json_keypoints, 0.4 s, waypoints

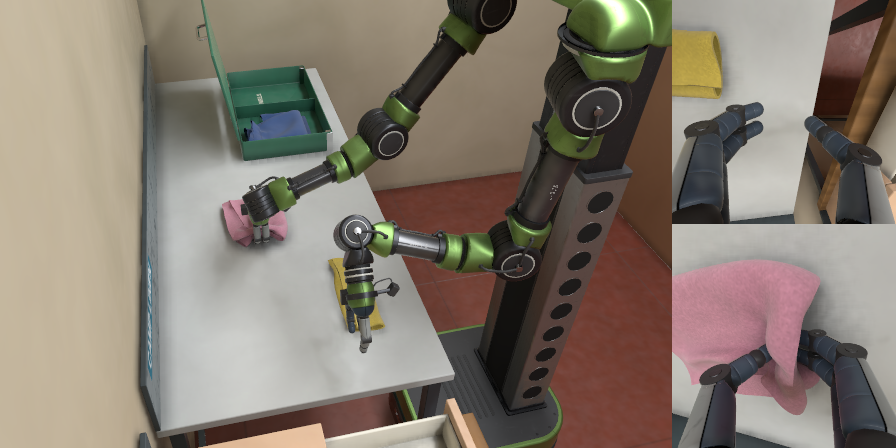R 628 -256 820, 0 -24 -97, 0 97 -24, 9, tips 0 -13 141, 12 14 144, -12 13 144. L 472 223 897, 1 12 -99, 4 99 12, 45, tips 0 32 146, 12 -31 147, -12 -31 147. Base. Camera 735 1054 1953, -18 -74 -65, -97 24 1
{"right": {"points": [628.2, -226.4, 936.0, 627.9, -269.9, 823.2, 628.0, -241.4, 816.0], "thumb": [0.0, -12.7, 141.3], "index": [11.5, 14.2, 144.2], "middle": [-11.5, 13.4, 144.1]}, "left": {"points": [471.4, 208.9, 1016.1, 473.3, 255.7, 900.9, 470.8, 191.0, 893.0], "thumb": [0.0, 31.7, 145.8], "index": [11.5, -30.5, 146.8], "middle": [-11.5, -30.6, 146.9]}, "base": [0.0, 0.0, 0.000]}

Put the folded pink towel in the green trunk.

{"right": {"points": [627.1, -228.0, 933.3, 626.5, -269.1, 820.2, 626.5, -249.8, 814.9], "thumb": [0.0, 10.5, 129.3], "index": [11.5, -6.0, 136.2], "middle": [-11.5, -6.1, 136.1]}, "left": {"points": [471.1, 208.9, 1015.7, 473.1, 255.8, 900.5, 470.5, 190.9, 892.6], "thumb": [0.0, 31.1, 145.8], "index": [11.5, -30.8, 146.8], "middle": [-11.5, -30.1, 146.9]}}
